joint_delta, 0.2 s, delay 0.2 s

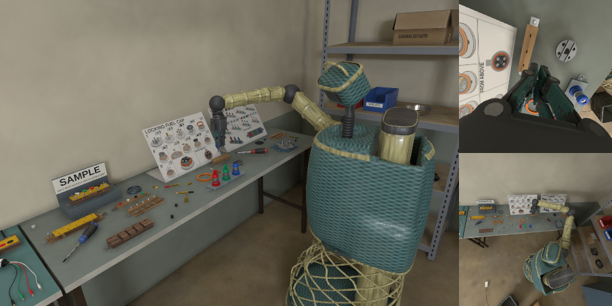R joints 117 34 77 97 112 91 -17, 740 -86 129, 0 -1 -100, -98 22 0, 4. Torso joints 400. Base. Camera -155 1228 735, 49 -78 -39, -85 -52 -6

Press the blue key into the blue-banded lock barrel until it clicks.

R529503524607535492600496 B500500500
